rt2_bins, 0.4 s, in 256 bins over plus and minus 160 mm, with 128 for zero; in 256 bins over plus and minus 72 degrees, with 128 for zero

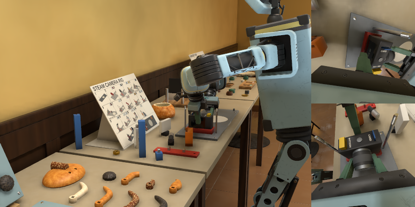R 335 102 912, -2 72 -69, 100 2 -1, 52. L 332 193 926, 0 -35 -94, 2 -94 35, 0. Base. Camera -138 1731 1376, 40 -89 -22, -92 -40 -2

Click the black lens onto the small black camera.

0 128 130 128 128 128 129 107 128 129 128 128 128 128 255 128 128 128
